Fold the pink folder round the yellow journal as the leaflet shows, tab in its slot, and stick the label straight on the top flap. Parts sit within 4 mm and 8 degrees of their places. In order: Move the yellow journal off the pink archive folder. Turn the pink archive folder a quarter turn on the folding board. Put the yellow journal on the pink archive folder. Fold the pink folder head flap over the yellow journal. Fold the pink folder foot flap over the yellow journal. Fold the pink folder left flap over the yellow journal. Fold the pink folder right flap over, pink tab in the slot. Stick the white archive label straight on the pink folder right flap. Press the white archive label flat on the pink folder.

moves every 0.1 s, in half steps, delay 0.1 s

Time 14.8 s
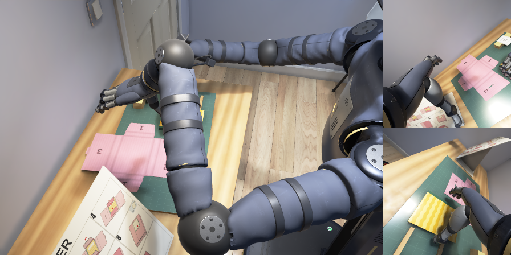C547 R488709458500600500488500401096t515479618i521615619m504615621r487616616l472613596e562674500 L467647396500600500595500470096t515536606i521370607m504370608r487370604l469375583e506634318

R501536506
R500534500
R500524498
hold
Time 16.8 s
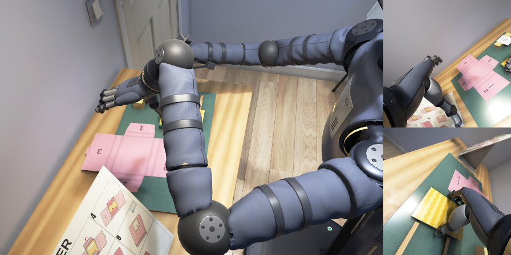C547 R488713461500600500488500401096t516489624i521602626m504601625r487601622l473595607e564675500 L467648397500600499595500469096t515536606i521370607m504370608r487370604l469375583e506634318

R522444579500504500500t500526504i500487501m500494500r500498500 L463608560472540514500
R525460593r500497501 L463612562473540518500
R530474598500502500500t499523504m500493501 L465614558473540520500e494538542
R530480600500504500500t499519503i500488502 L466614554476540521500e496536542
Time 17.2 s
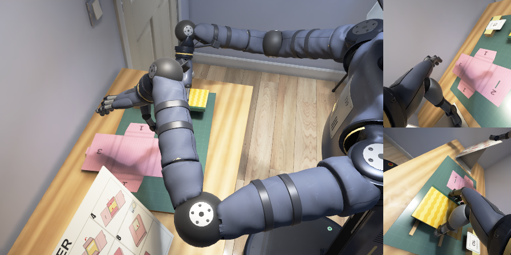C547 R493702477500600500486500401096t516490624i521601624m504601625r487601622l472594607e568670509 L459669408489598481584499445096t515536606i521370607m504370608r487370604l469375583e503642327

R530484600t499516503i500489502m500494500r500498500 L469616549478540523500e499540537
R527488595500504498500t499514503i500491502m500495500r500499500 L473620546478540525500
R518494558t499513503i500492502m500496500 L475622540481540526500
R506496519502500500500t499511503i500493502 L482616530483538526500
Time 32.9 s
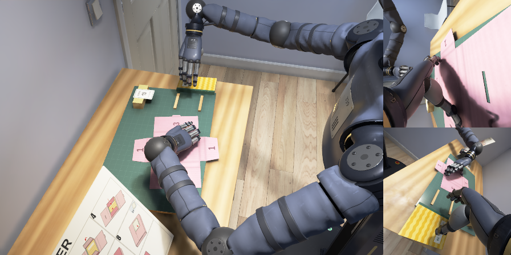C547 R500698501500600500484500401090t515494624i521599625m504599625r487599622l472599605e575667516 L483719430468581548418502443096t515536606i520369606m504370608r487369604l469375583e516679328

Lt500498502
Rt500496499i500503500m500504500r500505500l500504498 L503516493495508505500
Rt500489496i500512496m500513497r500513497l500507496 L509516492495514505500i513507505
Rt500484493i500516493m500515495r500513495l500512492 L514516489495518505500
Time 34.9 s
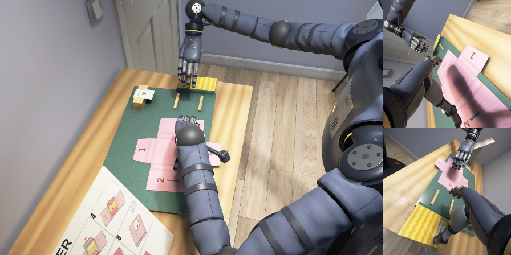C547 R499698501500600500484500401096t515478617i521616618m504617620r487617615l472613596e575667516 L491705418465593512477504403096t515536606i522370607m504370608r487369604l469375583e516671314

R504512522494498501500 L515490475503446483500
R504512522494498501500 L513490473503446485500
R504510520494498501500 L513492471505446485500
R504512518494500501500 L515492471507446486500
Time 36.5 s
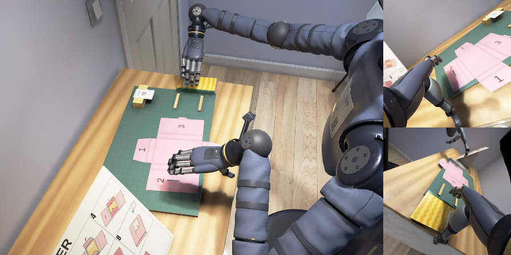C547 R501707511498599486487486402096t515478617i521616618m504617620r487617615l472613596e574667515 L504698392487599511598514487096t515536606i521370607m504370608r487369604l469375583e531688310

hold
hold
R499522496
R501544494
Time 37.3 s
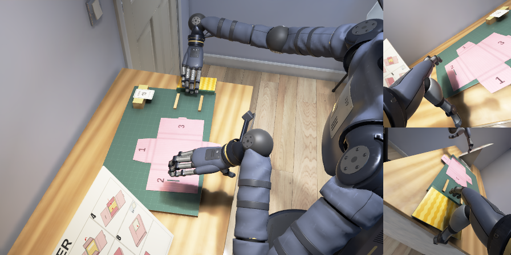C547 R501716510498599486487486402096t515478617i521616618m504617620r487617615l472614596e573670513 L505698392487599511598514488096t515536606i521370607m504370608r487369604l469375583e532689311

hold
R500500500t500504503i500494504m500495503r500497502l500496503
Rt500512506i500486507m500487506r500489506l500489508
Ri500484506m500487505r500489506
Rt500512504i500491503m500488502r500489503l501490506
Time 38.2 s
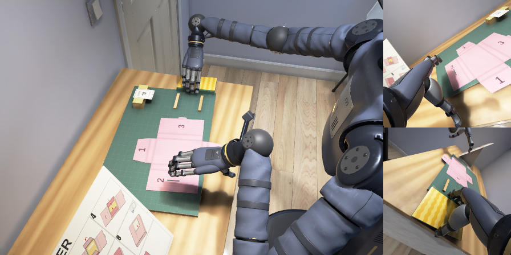C547 R501717510498599487487486402096t515490623i521604625m504603626r487602621l473599605e573670513 L505698392487599511598514488096t515536606i521370607m504370608r487369604l469375583e532689311

hold
R500494498t500532504i500481504m500489500l500497501
R500488498500500500500
R499478496506500499500
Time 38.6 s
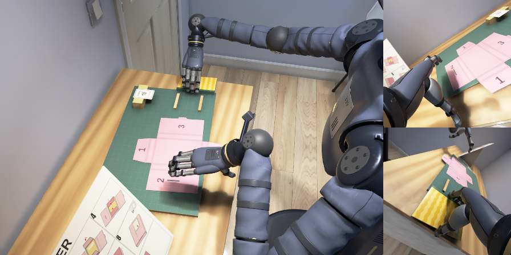C547 R501716510498599487487487402096t515490624i521602625m504601626r487601622l472598606e573670513 L505698392487599511598514488096t515536606i521370607m504370608r487369604l469375583e532689311

R500472492514500499500i499483503
R499470486518500498500
R499470484516500499500
R498480488510500500500
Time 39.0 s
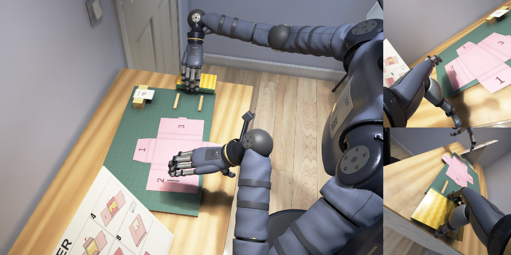C547 R501711508499600496487496401096t514489623i521601626m504599626r487600622l472596606e575670514 L505698392487599511598514488096t515536606i521370607m504370608r487369604l469375583e532689311

Rm501493500
hold
hold
R498494478
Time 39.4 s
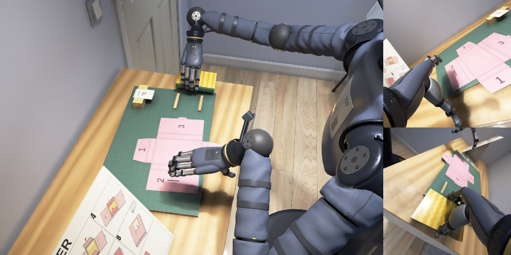C547 R501709507500600500487500401096t514488623i521601626m504599626r487600622l472596606e575669515 L505698392487599511598514488096t515536606i521370607m504370608r487369604l469375583e532689311

R493490453
R486490431
R483492416500498498500e487510484
R483494403 Le496494499
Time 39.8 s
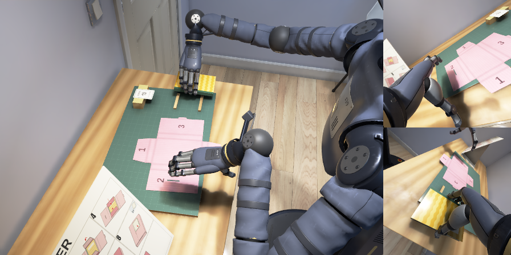C547 R499707498499600500487500401096t514488623i521601626m504599626r487600622l472596606e575671513 L505698392487599511598514488096t515536606i521370607m504370608r487369604l469375583e532689311

R480494398500498500500
R479498396
R481498396498498500500
R481498396498496500500
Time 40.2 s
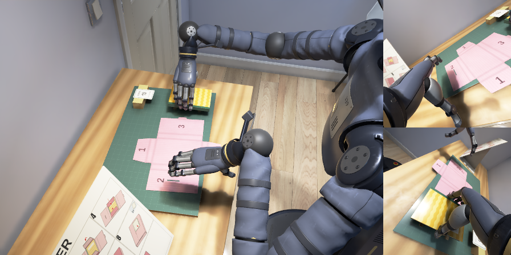C547 R495707477500600500489501401096t514488623i521601626m504599626r487600622l472596606e570674508 L505698392487599511598514488096t515536606i521370607m504370608r487369604l469375583e531688310

R479498396
R479498396
R481500396500498502500
R482502402
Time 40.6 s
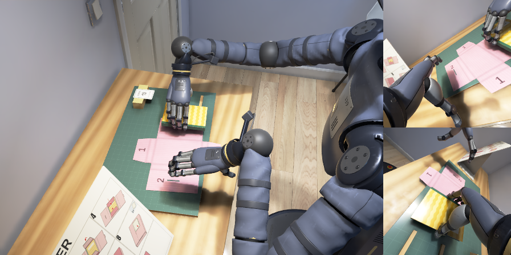C547 R491707454501600500491500400096t514488623i521601626m504599626r487600622l472596606e562677498 L505698392487599511598514488096t515536606i521370607m504370608r487369604l469375583e531688310

R482504410500498500500t502533505i499486503m500492500
R484504422
R489506433
R492506451t501534504
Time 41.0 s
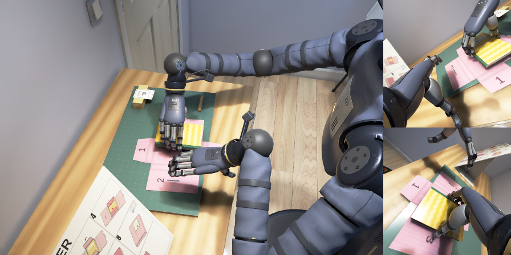C547 R487708434500600500492500400096t515489623i521601626m504599626r487600622l472596606e555677487 L505698392487599511598514488096t515536606i521370607m504370608r487369604l469375583e531688310

R495506466498498502500
R497504484
hold
hold
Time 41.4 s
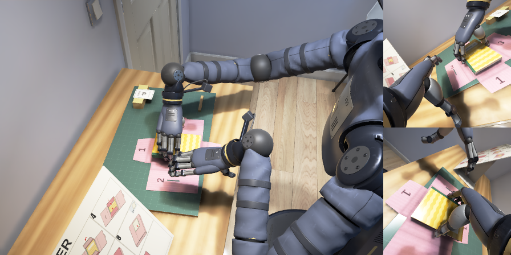C547 R485709425500600500493500400096t515489623i521601626m504600626r487600622l472596606e553678482 L505698392487599511598514488096t515536606i521370607m504370608r487369604l469375583e531688310

hold
Rt499533504i500484503r501496501
R502500500
R502508500501500496500
R502518500500498492500t500533504i499485503r501497500
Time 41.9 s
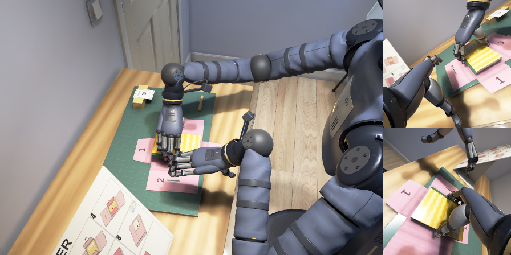C547 R485709426500600500493500400096t514489623i521601626m504600626r487600622l472596606e553678482 L505698392487599511598514488096t515536606i521370607m504370608r487369604l469375583e531688310

R500518498499498494500
R500516498
R500512500
R500508500
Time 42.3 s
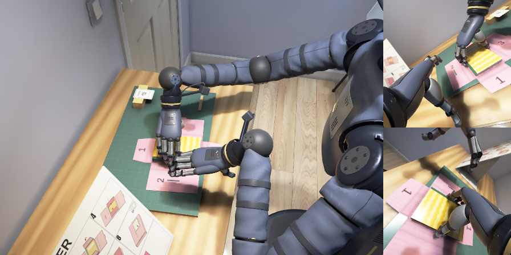C547 R485713425504600500494500400096t514489623i521601626m504599626r488600622l472596606e553678480 L504698392487599511598514488096t515536606i521370607m504370608r487369604l469375583e531688310

hold
hold
hold
R502500500t500516504i500493502m500496500r500498500
Rt501500500i500501500m500500501r499500500
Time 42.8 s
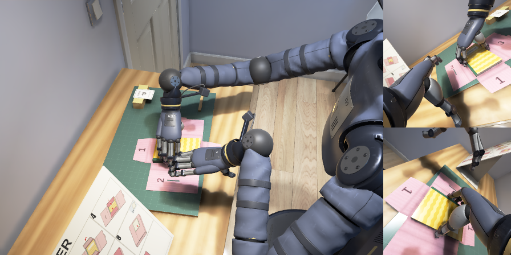C547 R485714425504600499494500400096t514488623i521601626m504599626r488600622l472596606e553679480 L505698392487599511598514488096t515536606i521370607m504370608r487369604l469375583e531688310

Rt500499499i500502499m500502500r500502500l500502500
Rt500498499i500503499m500503500r500503500l500503499
Rt500497498i500504499m500504500r501504500l500504499
Rt500495497i500510496m500509497r500509498l500505498
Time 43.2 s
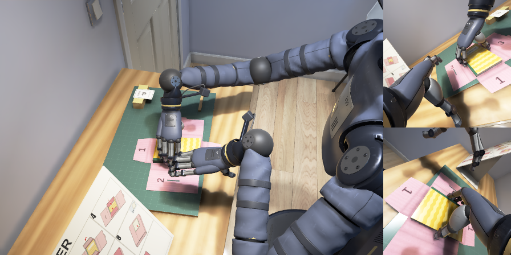C547 R486714425503600499494500400096t514486622i521602625m504602626r488602622l472598606e553679480 L505698392487599511598514488096t515536606i521370607m504370608r487369604l469375583e531688310

Rt500497498i500507497r500508498l500507496
Rt501500500l500510493
Rt502501501l500507495
Rt500501501
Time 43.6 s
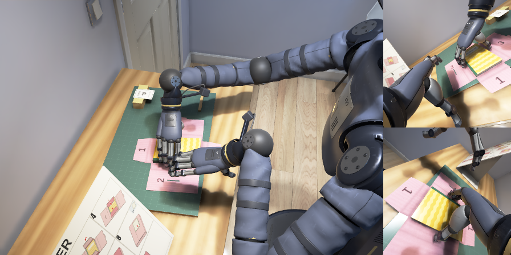C547 R486714425503600500494500400096t515483620i521610622m504610623r488611620l472607601e553679480 L505698392487599511598514488096t515536606i521370607m504370608r487369604l469375583e531688310

R500490500l499504498
R500474500
R500456500l500502499
R500444500l500499500e488474511
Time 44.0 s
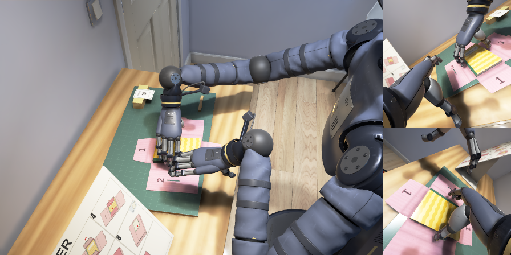C547 R486711425503600500494500400096t515483621i521610622m504610623r488611620l471610598e553678480 L505698392487599511598514488096t515536606i521370607m504370608r487369604l469375583e531688310

R500452500
R500478502l500501499
R500496502
R500500500
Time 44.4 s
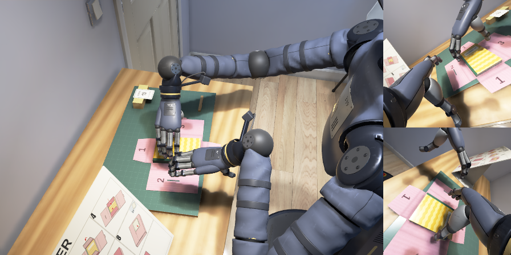C547 R486703425503600500494500400096t515483621i521610622m504610623r488611620l472607601e551674482 L505698392487599511598514488096t515536606i521370607m504370608r487369604l469375583e531688310

hold
Li499501501m500501500
Lt500496505i497506506m500520507r500509505l500501502
Lt502489511i496511510m500555503r500542511l501518515
Lt500482514i495517513m501576477r501579489l506560519
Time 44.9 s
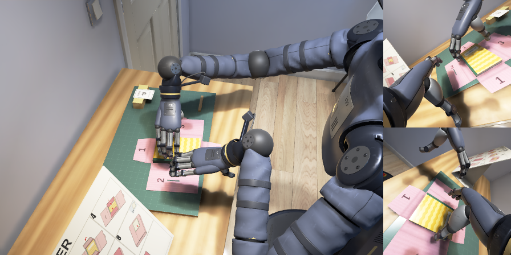C547 R486703425503600500494500400096t515483621i521610622m504610623r488611620l473607600e551674482 L505698392487599511598514488096t515533610i519374611m504384613r487376608l469376585e531688310

Lt501482511i497519511m502560461r502574464l509580490
Lt501487506m502528469r503541457l507560460
Lt499494503m501507487r501511474
Lt499498501m501502494r501502491l500502483
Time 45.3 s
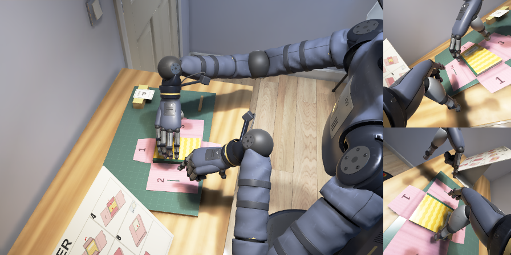C547 R486703425503600500494500400096t515483621i521610622m504610623r488611620l473607600e551674482 L505698392487599511598514488074t516514623i516394623m506455579r490459574l478461571e531688310

Ll501500497
Rm500499500l499503498 Lr500500498l501500498
Rt500501500i498499500m500485501r500493501 Lr500500496l501500497
Rt501502501i496497501m501453489r500462498l501481507 Lr500500498l500500498
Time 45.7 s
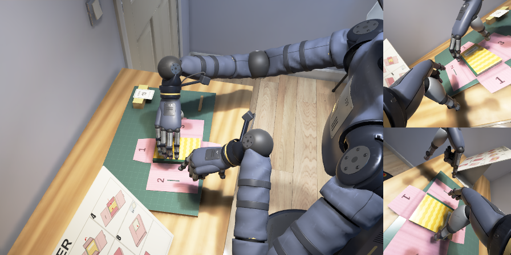C547 R486703425503600500494500400096t515484621i521610622m504609623r488610620l472608600e551674482 L505698392487599511598514488072t515512623i516395624m507457574r490460569l479461562e531688310

Rt500503502i495496502m502441466r501435473l505447501 Lr500500498l500500498
Rt500504502m502457456r502445453l507434474 Ll500500499
Rt500503501m502482470r501473454l504457455
Rr501494475l502485465
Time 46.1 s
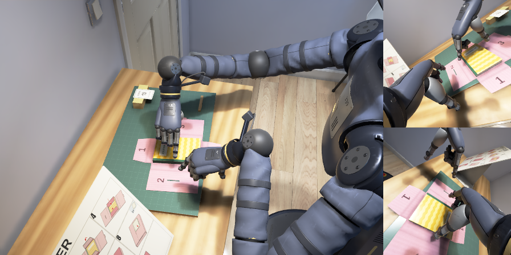C547 R486703425503600500494500400074t515487623i516605624m506546585r489542583l478543588e551674482 L505698392487599511598514488072t515512623i516395624m507457574r490460566l479461560e531688310

Rm500498493r501499491
Rr501500496l500500495
Rt500502501i499499500l500501496 Lt500497501
R502498508500502500500t500514502i499491501r500500499 L500494500500494498500t500486501i499509501
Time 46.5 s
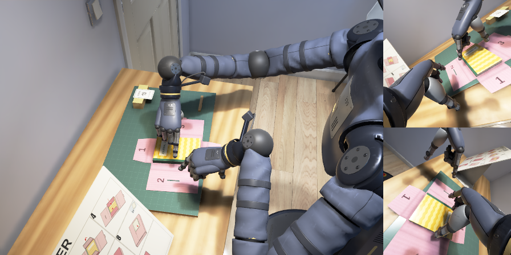C547 R486703425503600500494500400071t515488623i516604624m506544575r490540567l478538562e551674482 L505698392487599511598514488072t515512623i516395624m507457574r490460566l479461560e531688310

R504494522500508500500t500516500i499488501 L498486498497486496500t500484500i499511501
R506494529498510500500t500513498 L494486499497482495500t500488498i500512500
R507496533498510500500t500508493i500496498l501500500 L490492500497482495500t500491493i500513491e467476519
R507500533498510500500t501510486i501494489 L485498497497480495500t500489486i500514485e449440498
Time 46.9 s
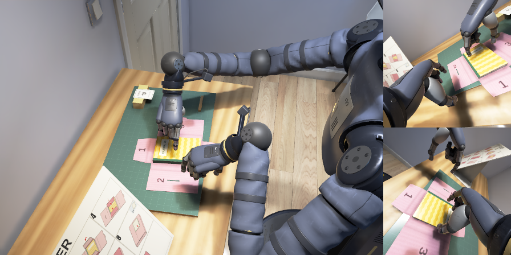C547 R486702430503600499488499401047t515505623i515590626m506543575r490540566l478539560e553675485 L504696392490599508599511498048t515495623i515409625m507457574r490460566l479461560e529689315

R506502529498510502500t501510485i501490484 L482504491497480495500t500490485i501511484e447428490
R506502529500510502500t500504491i501490484 L484510493499480494500t500494493i500503496e458436492
R506502531500510500500t500501497i500498496 L487512495499480494500t500495498i501504499m500500499r500500499l500500499e467446498
R507502533498510500500t500506498i500497502m500500499r500500499l500500499 L489512496499480494500t500498498i500502498m499500500r500500501l501500500e472454504
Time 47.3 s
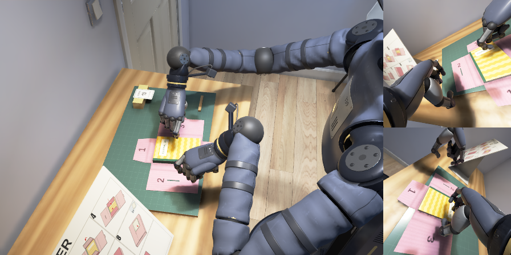C547 R488702437502600498481498402031t516515608i516578609m506543575r490540566l479539560e557677490 L500697390492600505599507513030t516484609i515422611m507457574r490460566l479461559e519676315

R509504533498510500500t500503498i500497498m500500499r499500500 L489514496499480494500t500498499i500502499r500500499e477462507
R508504531498510500500t500504500i501495497r500500499 L489516496499480494500t501491498i501508498m500500497r500500498l500500498e481468508
R506506531498510502500t501509498i502490494m500500497r500500497l500500498 L491516496499482494500t500499499i500503498m500500501r500499500l499500500e484472509
R506508529500510502500t500501500i500499499m500500501r500500501l500500501 L491516498499482494500t500502499i500498499m500500501r500500501l500500501e485478509
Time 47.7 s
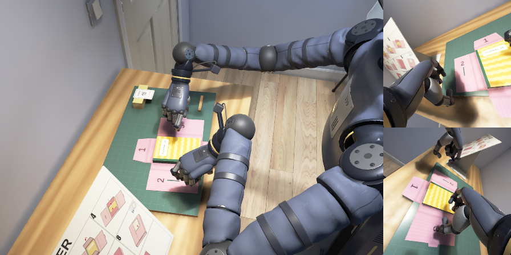C547 R489703444501600496473497404024t516520607i516574608m506543574r490540565l479539559e562678495 L498701389496600503596503528020t516477607i517429608m506457572r490460565l479461558e514667316

R506506529500510500500t500497500i499503500l500500501 L491516498499480494500e488484511
R506506531498510500500m500500502r500500502 L493516497501480494500e490484512
R506510531498510502500 L496518499501480496500i500499500e490488510
R506512529498510502500i500501500 L496518499501480496500e492490512
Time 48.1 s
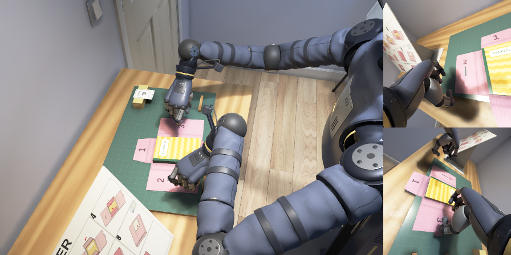C547 R490705451500600496466496406025t516519607i516575607m506543574r490540566l478539560e566680499 L496705388500600503591499542026t516481607i516425608m506457574r490460566l479461560e511663318

R506512529498510500500 L495518497501480494500e494492511
R506514529500510500500 L495518497501480494500e496496511
R505518525500510502500 L496518499501482494500e496500511
R504522522500510502500 L498518500501482494500e496502511
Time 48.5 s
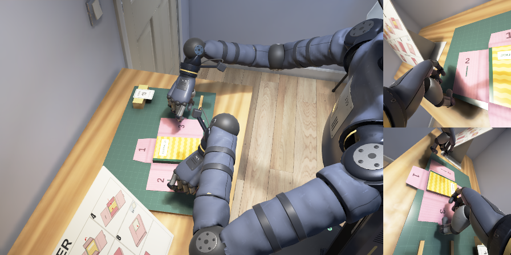C547 R491708457498600495459495409026t516519607i516575607m506543574r490540566l478539560e571682503 L496709388503600504583495556026t516481607i516425608m506457574r490460566l479461560e510662320

R505526515498510502500 L498518500501480496500e498504511
R502520510498508502500 L498514498501484496500e500502508
R501510504500504500500
hold
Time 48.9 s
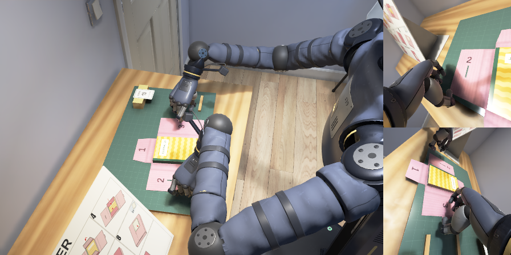C547 R492712460497600494453493412026t516519607i516575607m506543574r490540566l478539560e576684504 L495712388506600505575492565026t516481607i516425608m506457574r490460566l479461560e509662322

hold
R502504498 L500504500
R502522498 L500522502e498498502
R501540496 L503540504e495494507
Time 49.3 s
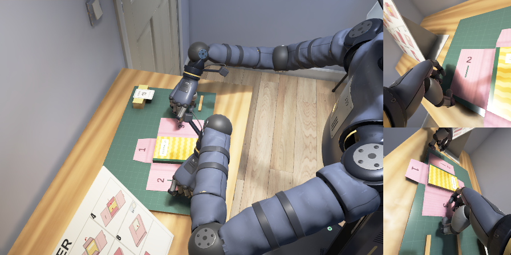C547 R492713460497600495453494412026t516519607i516575607m506543574r490540566l478539560e576684504 L495713388506600505575492565026t516481607i516425608m506457574r490460566l479461560e509662322

R499538494 L501536504e495494507
R499524496 L501524504e497496507
R499512496 L501512504e495490507
R501508494 L501506506500500500500e494488509
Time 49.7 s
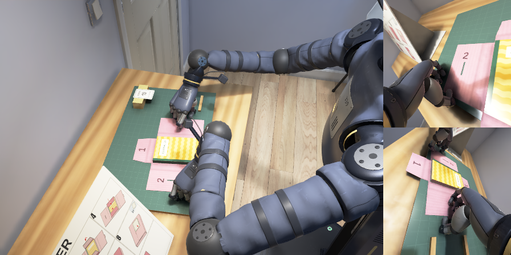C547 R492719459497600495453494412026t516519606i516575607m506543574r490540566l478539560e577687503 L495719389506600505575492565026t516481607i516424607m506457574r490460566l479461560e508661323

R500508490 L502506510e494492511
R498508488 L500506512e493490514
R499508486 L500506512e493488514
R499508486t502500500 L500504512e494490511
